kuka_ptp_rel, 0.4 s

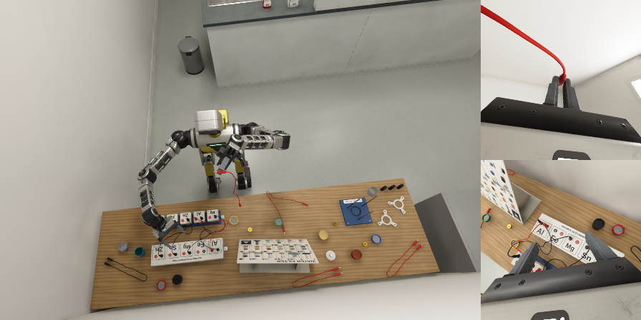R joints 93 41 -65 64 92 -79 -18, 635 -248 1085, 47 40 -79, 65 -76 0, 90. L joints 134 31 -77 91 -150 49 8, 473 59 1561, 81 -31 49, -28 53 80, 10. Torso joints 359. Base. Camera 859 144 2467, -42 -1 -91, 10 99 -5

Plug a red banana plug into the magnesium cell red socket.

R: PTP_REL {A1 -0.08, A2 0.13, A3 0.03, A4 0.10, A5 0.04, A6 0.05, A7 -0.03}
L: PTP_REL {A1 0.21, A2 -0.99, A3 -0.04, A4 0.08, A5 -0.45, A6 0.19, A7 0.19}
L: GRIP(0.0)
